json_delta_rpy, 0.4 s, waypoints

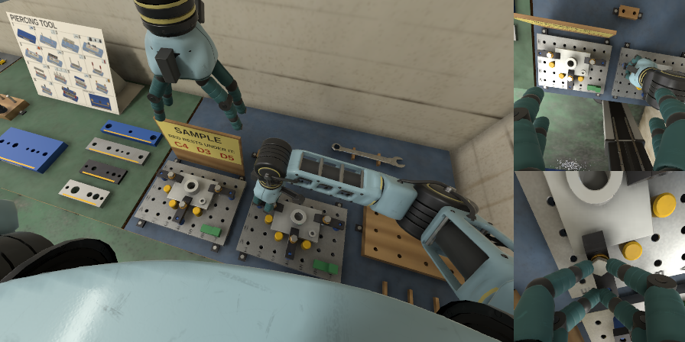R 346 11 76, 0 0 -100, -92 39 0, 10, tips 17 -13 131, 19 14 131, -19 5 130, -19 -5 130. L 363 143 396, 0 0 -100, 0 -100 0, 112, tips 19 66 131, 19 -66 131, -19 -66 131, -19 66 131. Base. Camera 120 11 653, 48 7 -87, 15 -99 0

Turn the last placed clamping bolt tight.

{"right": {"position": {"x": 4.4, "y": -2.7, "z": 0.6}, "rotation": {"roll": -0.2, "pitch": 0.1, "yaw": -19.2}, "grip": 0.00, "thumb": {"thumb_x": 1.4, "thumb_y": 23.4, "thumb_z": -11.8}, "index": {"index_x": 0.0, "index_y": -33.6, "index_z": -20.5}, "middle": {"middle_x": 0.0, "middle_y": -29.1, "middle_z": -20.4}, "ring": {"ring_x": 0.0, "ring_y": 28.8, "ring_z": -20.5}}, "left": {"position": {"x": -0.1, "y": 0.2, "z": 0.0}, "rotation": {"roll": 0.1, "pitch": 0.0, "yaw": 0.0}}, "base": {"forward": 0.1, "left": 0.3, "turn_left": 0.0}}
